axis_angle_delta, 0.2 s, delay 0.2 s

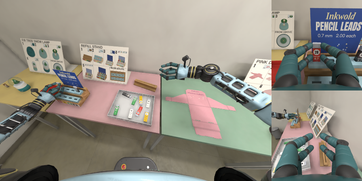R 575 -156 249, 43 86 -26, 90 -43 5, 16, tips 19 -16 131, 19 16 131, -19 16 132, -19 -16 131. L 570 556 112, 97 -22 -2, -22 -97 0, 18, tips 19 17 131, 19 -17 131, -19 -17 131, -19 17 131. Base. Head 1 49. Camera 131 2 583, 65 1 -76, 1 -100 0

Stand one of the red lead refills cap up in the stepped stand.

right rotation: 0.85 -0.52 0.09 0.1; gripper: 1.6; thumb: 0.0 -0.1 0.0; index: 0.0 0.1 0.0; middle: 0.0 0.0 0.0; ring: 0.0 0.0 0.0
left position: -0.1 0.0 -0.7; rotation: -0.46 -0.89 -0.01 0.7; gripper: 0.3; thumb: 0.0 -0.5 -0.1; index: 0.0 0.8 -0.2; middle: 0.0 0.7 -0.2; ring: 0.0 -0.8 -0.2
base: 0.0 0.0 0.0
